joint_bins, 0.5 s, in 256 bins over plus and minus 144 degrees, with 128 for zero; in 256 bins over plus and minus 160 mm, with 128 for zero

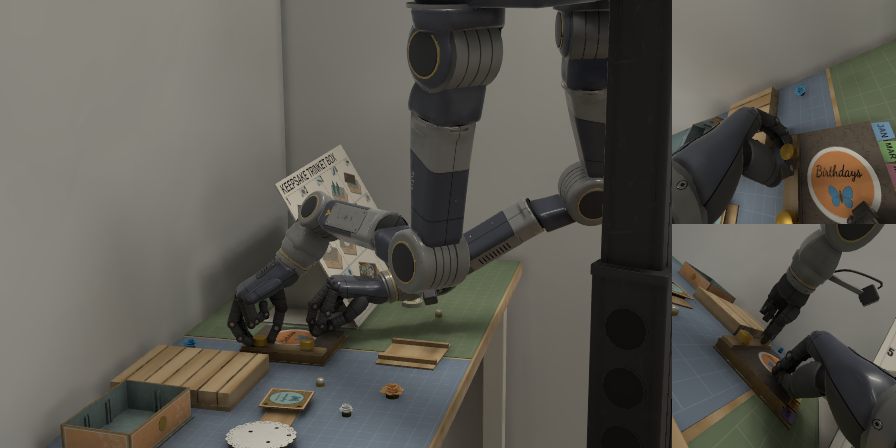R joints 53 15 -94 58 -29 28 40, 460 40 26, 40 52 -75, 47 59 66, 0, tips 15 49 121, 25 52 126, 7 53 126, -10 41 61, -22 40 56. L joints -18 14 -5 73 -34 -74 73, 500 150 39, 0 0 -100, -71 -70 0, 22, tips 14 -29 123, 24 -65 124, 6 -67 125, -10 -43 56, -22 -42 51. Torso joints 721. Base. Camera -708 1488 678, 60 -77 -24, -79 -61 -2

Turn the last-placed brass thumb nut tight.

128 128 128 128 128 128 128 0 128 128 128 128 128 128 128 128 128 128 128 128 128 128 128 123 145 135 104 128 109 166 51 128 127 127 128 128 129 128 128 128 128 128 128 128 128 128 128 128 128 128
